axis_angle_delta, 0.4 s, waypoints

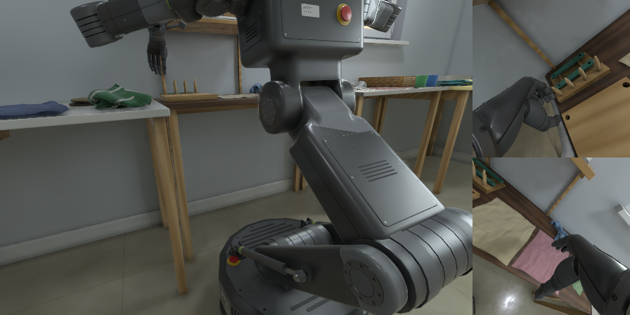R 400 -261 983, 0 0 -100, 100 0 0, 96, tips 15 -12 123, 21 106 124, 4 106 125, -13 107 122, -28 104 102. L 584 276 904, -1 0 -100, -100 1 1, 37, tips 14 -21 125, 21 -72 125, 4 -73 126, -12 -74 122, -28 -76 109. Base. Camera -506 429 848, 86 -39 -32, -42 -91 -3

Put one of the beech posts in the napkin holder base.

right position: 0.0 0.0 0.0
left position: 5.9 -0.6 -0.6; rotation: 0.09 -0.98 0.19 0.4; gripper: 3.7; thumb: 0.0 0.1 0.0; index: 0.0 0.0 0.0; middle: 0.0 0.0 0.0; ring: 0.0 0.1 0.0; little: 0.0 0.1 0.0
base: 0.0 0.0 0.0
